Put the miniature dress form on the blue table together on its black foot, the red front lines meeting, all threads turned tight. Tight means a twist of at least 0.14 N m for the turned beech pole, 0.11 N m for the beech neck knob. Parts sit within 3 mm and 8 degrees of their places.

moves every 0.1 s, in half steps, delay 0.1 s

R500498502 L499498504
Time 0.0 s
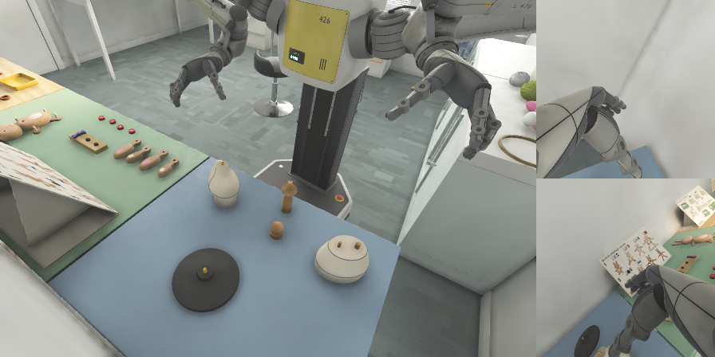C543 R461589424516543411401506486104t509490633i525612635m507613635r489613631e417519503 L568555345441548435426500568104t509510633i525388635m507387635r489387631e662523408

B504501500
B513504500
B526508500
B537512500
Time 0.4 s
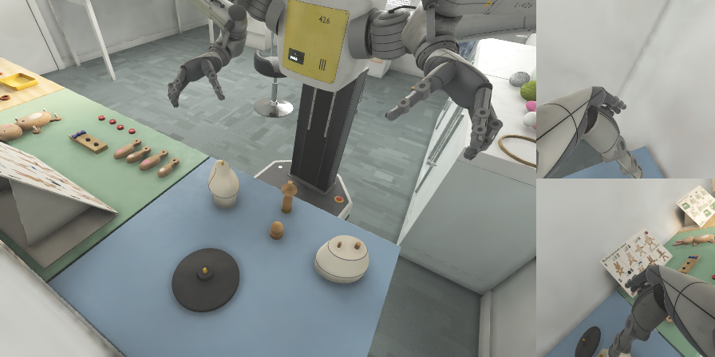C543 R459588420515543411401506486104t509490633i525612635m507613635r489613631e415519498 L566555341441548435426500568104t509510633i525388635m507387635r489387631e660523402

B546514500
B550515500
R501498504 B550516500
L502494507 B547515499
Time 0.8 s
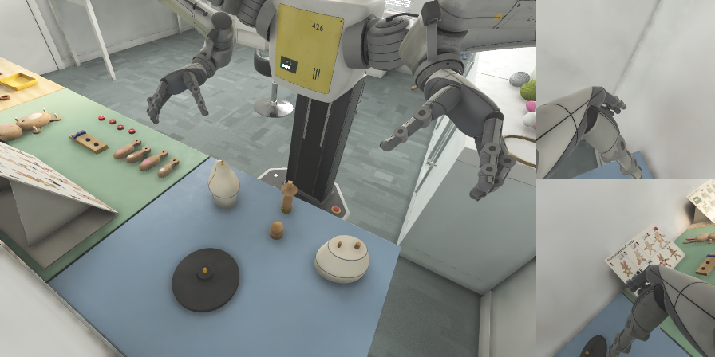C543 R450589396516544411401507486104t509490633i525612635m507613635r489613631e407519477 L557556316441549436426500568104t509510633i525388635m507387635r489387631e652523382

B541512499
B531509500
B518506500
hold
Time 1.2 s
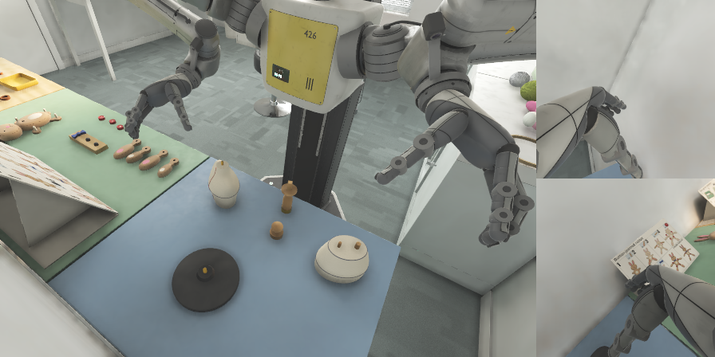C543 R445589385516544411401507486104t509490633i525612635m507613635r489613631e402519465 L552556305441549436426500568104t509510633i525388635m507387635r489387631e647523369

hold
hold
hold
hold
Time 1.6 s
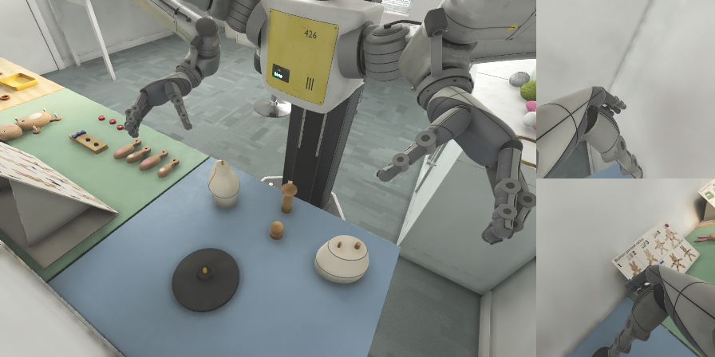C543 R446588386515543411401506486104t509490633i525612635m507613635r489613631e402519464 L553555306441548436426500568104t509510633i525388635m507387635r489387631e647523368

hold
hold
hold
hold
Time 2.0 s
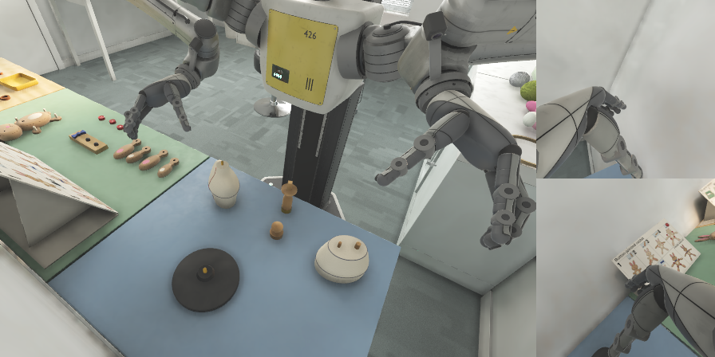C543 R446588386515543411401506486104t509490633i525612635m507613635r489613631e402519464 L553555306441548436426500568104t509510633i525388635m507387635r489387631e647523368

hold
L498500501
L492510506505500503500
L478528513515502506500
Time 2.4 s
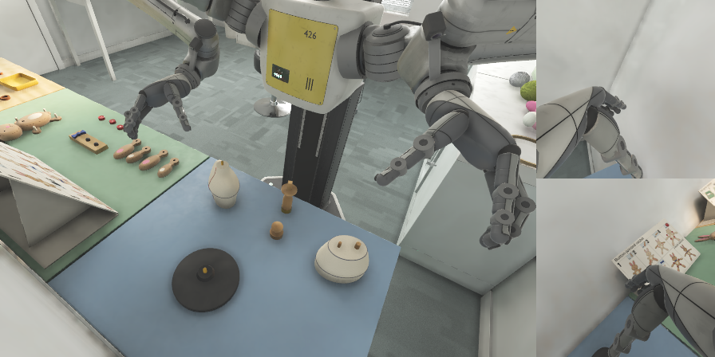C543 R445589386515543411401506486104t509490633i525612635m507613635r489613631e402519464 L552557306440549436426498568104t509510633i525388635m507387635r489387631e646523368

L460552521526502510500
L441576533538502513500
L427596548550502514500e441512436
L418606567558500514500e424510430
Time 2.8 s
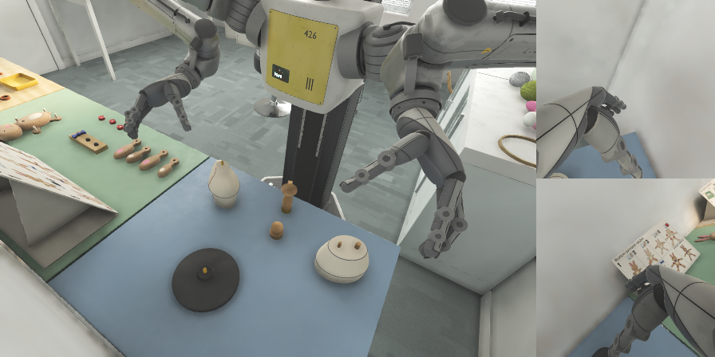C543 R446589386515543411401506486104t509490633i525612635m507613635r489613631e402519464 L540573313435558452429473565104t509510633i525388635m506387635r489387631e638526357

L415608588566494510500e409510425
L418610608571490503500e390510426
L427602622572486493500e379504432
L442592630568480483500e366500441
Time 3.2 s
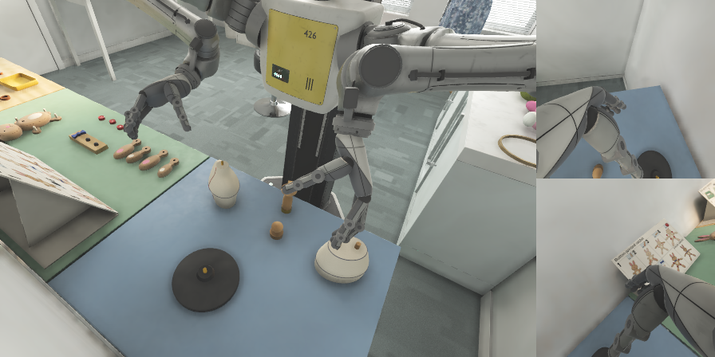C543 R445589386515543411401506486104t509490633i525612635m507613635r489613631e402519464 L522600340437576483424444532104t509510633i525388635m506387635r489387631e615528342

L460578632562474474500e359494454
L476562626552470463500e356488465
L491546615541466458500e359482480
L500534601531464456500e366480494
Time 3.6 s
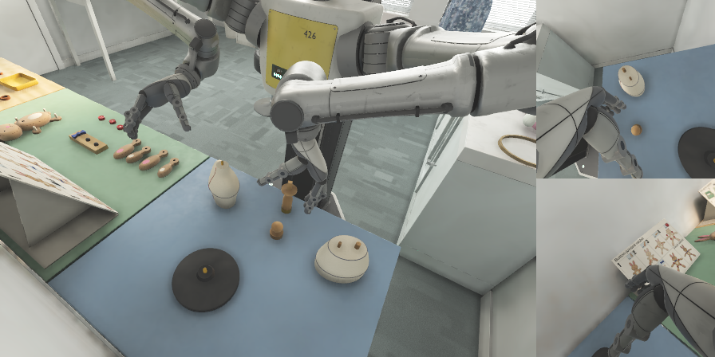C543 R445589386515543411401507486104t509490633i525612635m507613635r489613631e402519464 L518613363458591499409458498104t509510633i525388635m506387635r489387631e585525334

L508524584521466454500e378480503
L510516568512468458500e392480511
L510510552505472462500e408486515
L509504539501476469500e428488516
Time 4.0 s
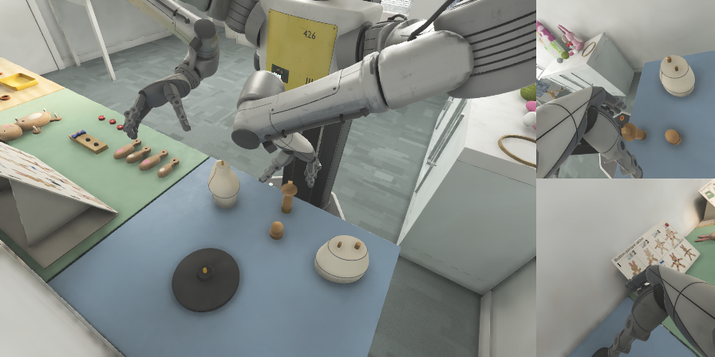C543 R445589386515543411401507486104t509490633i525612635m507613635r489613631e402519464 L521617378489599501405490472104t509510633i525388635m506387635r489387631e561521337

L508502527499482477500e450492513
L507500514499490487500e471496508
hold
L501498502
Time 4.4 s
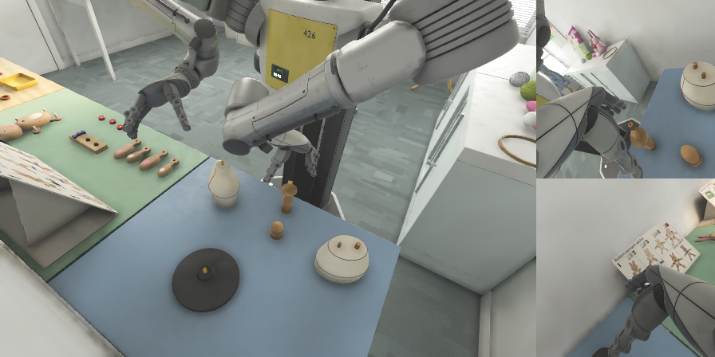C543 R445589386515543411401507486104t509490633i525612635m507613635r489613631e402519464 L523618382500600500407500463104t509510633i525388635m506387635r489387631e554519339

hold
L500498502500500500500
L500500500t500499500i500501500m500501500r500501500
L502516500t501496501i500504501m500505500r500505500
L503536503t501493501i500507501m500508500r500508500
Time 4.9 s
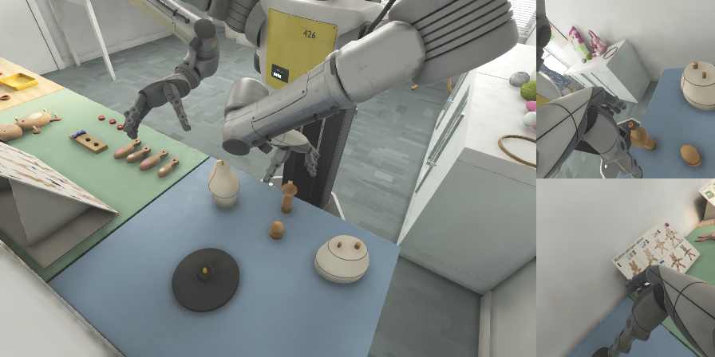C543 R445589386515543411401507486104t509490633i525612635m507613635r489613631e402519464 L523619382500600500407500463103t509508633i525389635m506389635r489388631e553520338

L501548502t502490500i500510500m500510500r500510500
L501548502t502489500i500511500m500510500r500510500
L502532500t502490500i500509499m500511500r500511500
Lt501491500i500509500m500511500r500511500
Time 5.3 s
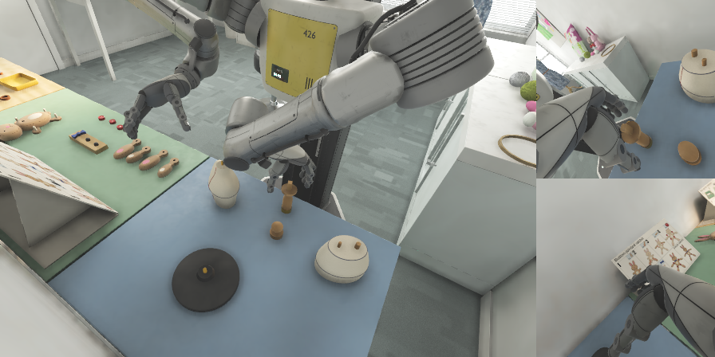C543 R445589386515543411401507486104t509490633i525612635m507613635r489613631e402519464 L523628382500600500407500463078t511496634i525402636m506402635r489401631e550527337

Lt502490500i500510500m500511500r500511500
L501498502t500498500i500502500m500501500r500505500
Lt501487499i500508499m500503499r500504500
Lt500499500i500501500m500502500
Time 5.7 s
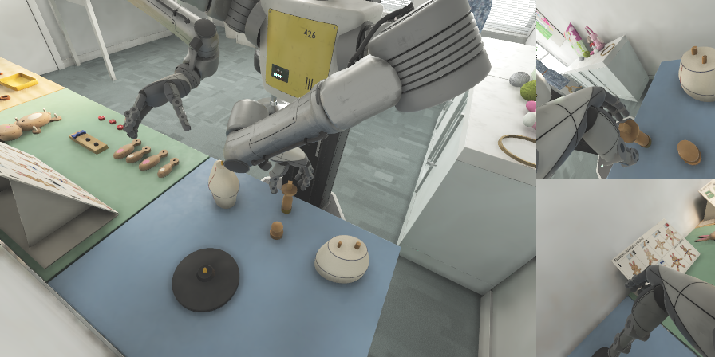C543 R445589386515543411401507486104t509490633i525612635m507613635r489613631e402519464 L523629382500600500407500463062t512488634i525410635m506409635r489411631e550527337

Lt500497500i500503500m500504500
L501496502
Li500501500
hold
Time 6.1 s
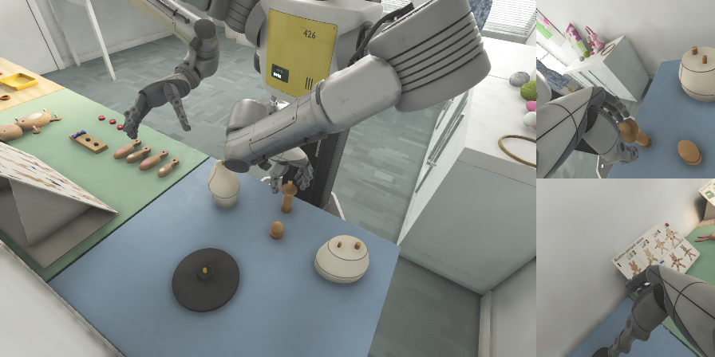C543 R445589386515543411401507486104t509490633i525612635m507613635r489613631e402519464 L523628382500600500407500463056t513485634i525413635m506413635r489412631e550527337

hold
L502502500t500498500i500503500m500503500r500503500
Lt501495500i500506500m500506500r500506500
Lt501491500i500509500m500509500r500509500
Lt502489500i500510500m500510500r500511500
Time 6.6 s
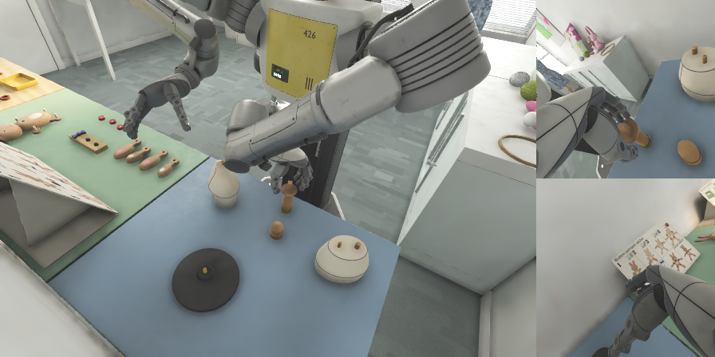C543 R445589386515543411401507486104t509490633i525612635m507613635r489613631e402519464 L523629382500600500407500463046t513481634i525418635m506418635r489418631e550527337

Lt502490500m500510500r500507500
Lt500498500i500502500m500501500r500505500
Lt500492498i499504499m500500499
Lt501485496i499508498m500502498
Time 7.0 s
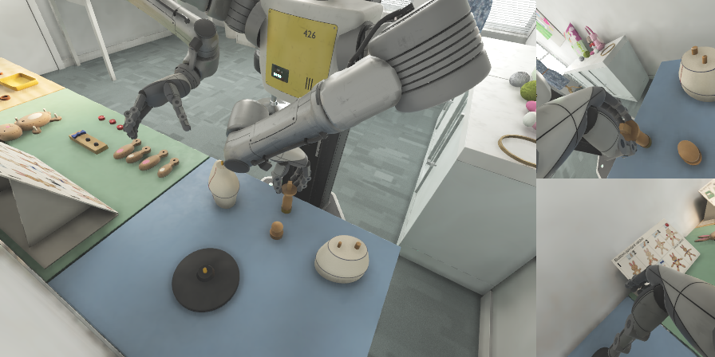C543 R445589386515543411401507486104t509490633i525612635m507613635r489613631e402519464 L523629382500600500407500463037t514476634i525423636m506423635r489426631e550527337

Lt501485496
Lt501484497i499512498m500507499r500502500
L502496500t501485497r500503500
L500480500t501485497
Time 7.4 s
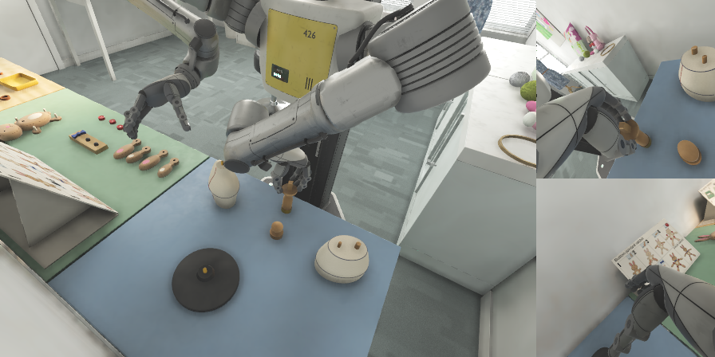C543 R445589386515543411401507486104t509490633i525612635m507613635r489613631e402519464 L523629382500600500407500463035t514475634i525423636m506424635r489428631e550527337

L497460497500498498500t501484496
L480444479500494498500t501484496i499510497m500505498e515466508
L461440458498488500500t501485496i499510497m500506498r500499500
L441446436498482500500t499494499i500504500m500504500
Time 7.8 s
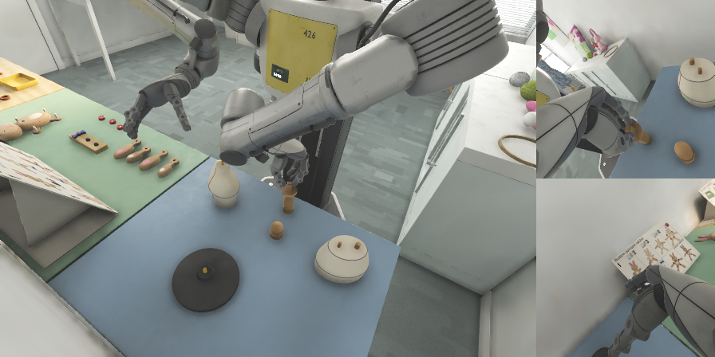C543 R445589386515543411401507486104t509490633i525612635m507613635r489613631e402519464 L518618377501600500409501459012t517460630i524434633m506429634r489429631e553520338

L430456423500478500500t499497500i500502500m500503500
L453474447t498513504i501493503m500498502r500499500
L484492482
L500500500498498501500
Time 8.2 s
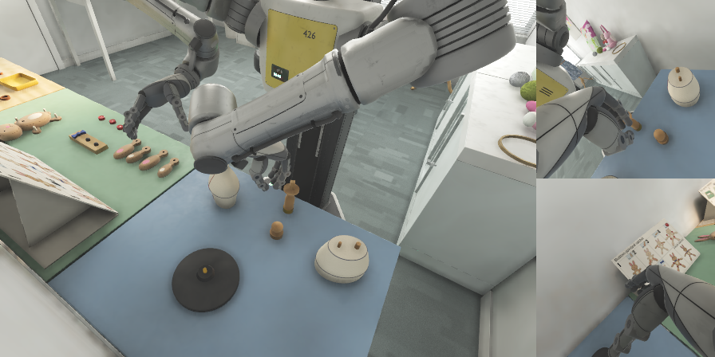C543 R445589386515543411401507486104t509490633i525612635m507613635r489613631e402519464 L509612366501600501413501450021t516467633i524430635m506430635r489428631e554520339

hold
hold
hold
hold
